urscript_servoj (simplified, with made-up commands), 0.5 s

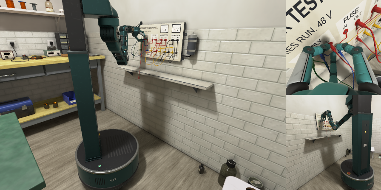R joints -63 46 122 -36 -78 157, 462 389 1117, 84 10 -53, -36 -63 -69, 20, tips 0 -19 152, 16 9 152, -16 9 152. Torso joints 518. Base. Camera -40 -1054 1133, 30 88 -37, 95 -32 1
servoj([-1.1051, 0.8088, 2.1211, -0.6200, -1.3600, 2.7406])
rq_move(220)
set_thumb([0.000, -0.019, 0.152])
set_index([0.016, 0.009, 0.152])
set_middle([-0.016, 0.009, 0.152])
set_torso([0.518])
set_base([0.000, 0.000, 0.0000])

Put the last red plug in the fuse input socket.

servoj([-1.1435, 0.8289, 2.1555, -0.6423, -1.4097, 2.6944])
rq_move(212)
set_thumb([0.000, -0.021, 0.153])
set_index([0.019, 0.011, 0.153])
set_middle([-0.019, 0.011, 0.152])
set_base([0.000, 0.000, 0.0006])
